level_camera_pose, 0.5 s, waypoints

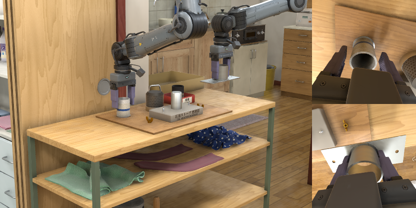R 266 392 2096, 0 100 0, 71 0 71, 60. L -128 487 1991, 0 100 0, 71 0 71, 74. Base. Camera 547, 0 24 97, 100 0 0
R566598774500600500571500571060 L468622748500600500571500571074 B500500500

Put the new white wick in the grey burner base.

R566598774500600500571500571050 L468623748500600500571500571034
